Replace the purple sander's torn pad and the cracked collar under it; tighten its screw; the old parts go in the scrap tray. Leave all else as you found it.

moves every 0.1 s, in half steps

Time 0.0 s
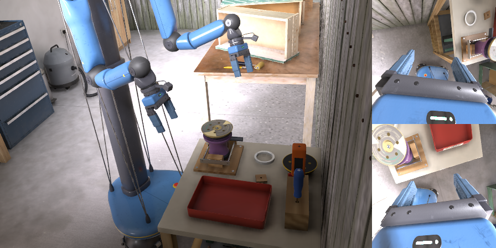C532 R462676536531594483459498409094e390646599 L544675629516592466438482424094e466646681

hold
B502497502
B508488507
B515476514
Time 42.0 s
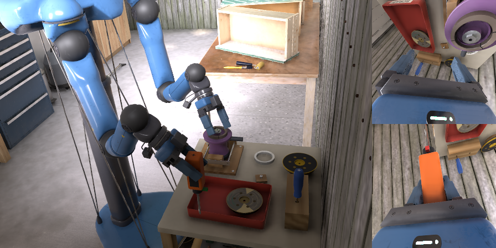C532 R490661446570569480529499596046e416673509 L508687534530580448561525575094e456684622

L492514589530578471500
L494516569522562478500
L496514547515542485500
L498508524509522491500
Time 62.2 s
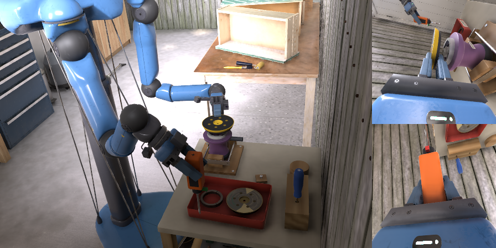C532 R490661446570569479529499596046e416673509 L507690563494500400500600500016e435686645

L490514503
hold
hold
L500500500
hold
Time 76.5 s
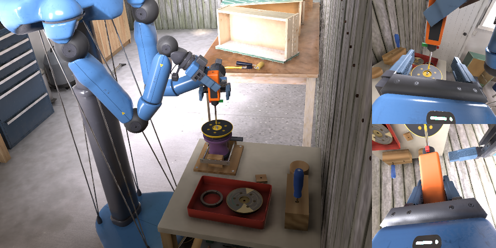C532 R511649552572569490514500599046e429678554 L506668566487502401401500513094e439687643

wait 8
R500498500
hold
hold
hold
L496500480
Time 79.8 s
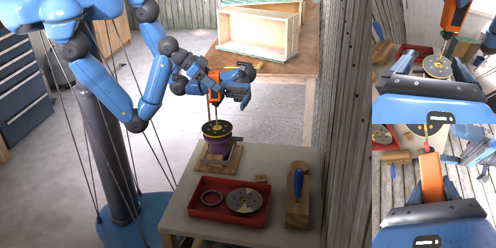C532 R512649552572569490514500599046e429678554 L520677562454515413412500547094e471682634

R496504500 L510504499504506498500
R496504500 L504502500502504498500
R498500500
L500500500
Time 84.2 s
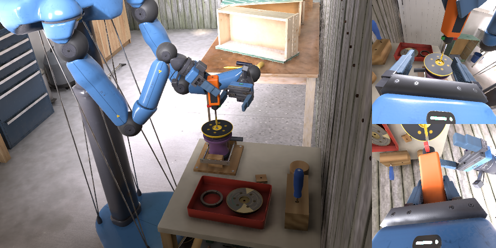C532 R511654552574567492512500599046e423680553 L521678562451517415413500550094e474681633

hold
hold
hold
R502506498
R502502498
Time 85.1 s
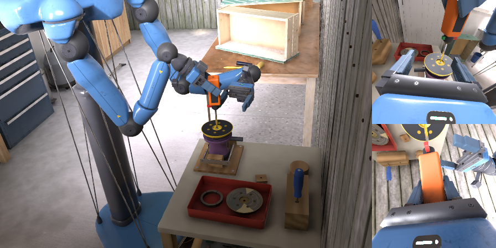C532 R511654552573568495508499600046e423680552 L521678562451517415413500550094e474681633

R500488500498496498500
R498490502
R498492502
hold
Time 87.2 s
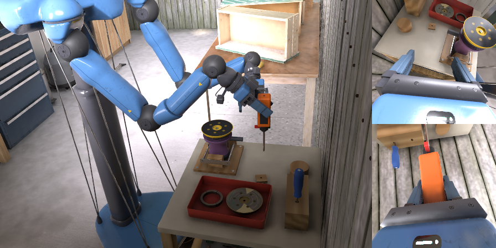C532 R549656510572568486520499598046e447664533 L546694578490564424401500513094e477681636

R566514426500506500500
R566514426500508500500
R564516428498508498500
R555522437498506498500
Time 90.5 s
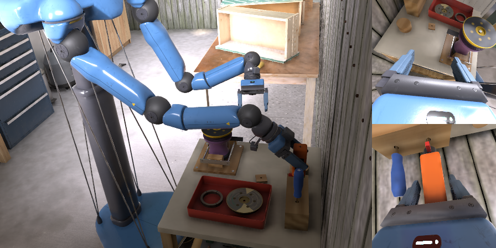C532 R572690483571568480527500596072e456652523 L545694578489564424401500513094e477681636

R479478508
R461462511
R445450515
R431444518500500500522
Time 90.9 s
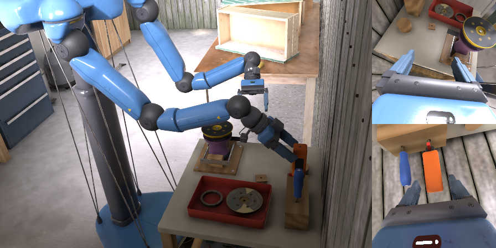C532 R564682486571567480527500596072e449660526 L546694578489564424401500513094e477681636

R423440521
R427448518
R443462515
R465478509
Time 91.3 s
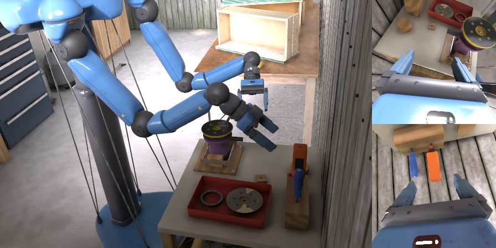C532 R548670490571567480527500596094e441668528 L545694578489564424401500513094e477681636

R486492503
hold
hold
hold
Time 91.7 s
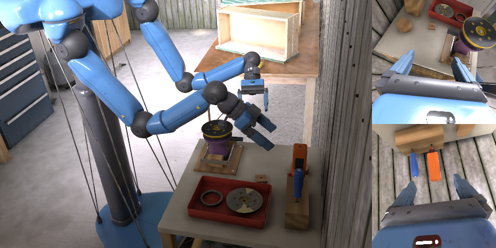C532 R547670490571568480527500596094e440668528 L546694578489564424401500513094e477681636

hold
hold
hold
hold
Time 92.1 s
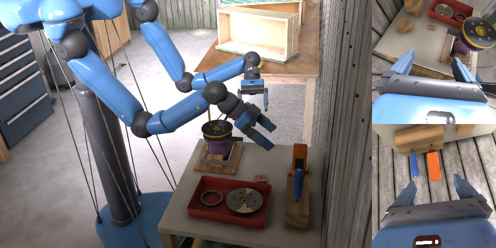C532 R547670490571568480527500596094e440668528 L545694578490564424401500513094e477681636

hold
hold
hold
hold
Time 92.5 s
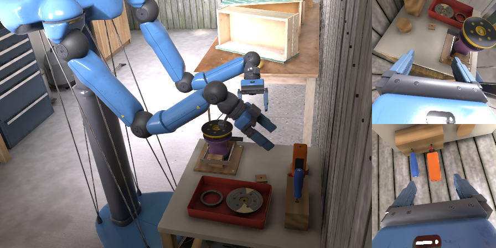C532 R547670490571568480527500596094e440668528 L546694578489564424401500513094e477681636

done
